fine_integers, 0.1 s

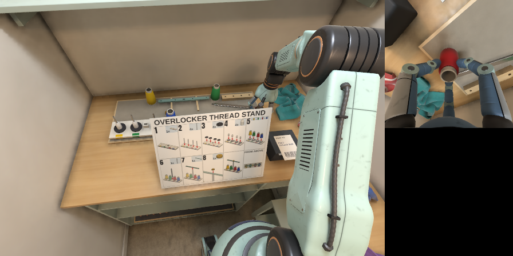R 554 -186 84, 0 0 -100, 93 38 0, 35, tips 0 -26 146, 22 12 146, -22 13 146. Base. Camera 41 201 707, 58 -7 -81, -12 -99 0
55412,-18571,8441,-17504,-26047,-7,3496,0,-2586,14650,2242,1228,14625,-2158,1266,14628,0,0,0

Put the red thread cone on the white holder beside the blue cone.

55411,-18571,8446,-17505,-26049,-9,1996,0,-1587,14282,851,492,14054,-891,518,14066,0,18,0
